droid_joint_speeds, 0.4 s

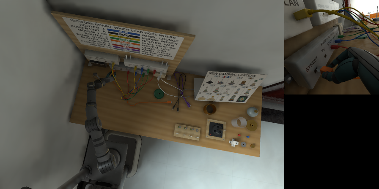R joints -29 66 -6 56 107 -58 4, 704 125 77, 86 -2 -52, -3 -100 0, 4, tips 15 28 105, 13 51 106, 6 38 52. Torso joints 504. Base. Camera 322 -166 1356, 19 2 -98, 18 -98 1

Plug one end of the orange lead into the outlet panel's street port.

[-0.06, -0.03, -0.10, 0.17, -0.18, 0.10, 0.07, 1.00, 0.000, 0.000, 0.000, 0.000, 0.000, 0.000, 0.000, 0.000, 0.000, 0.000, 0.000, 0.000, 0.000]
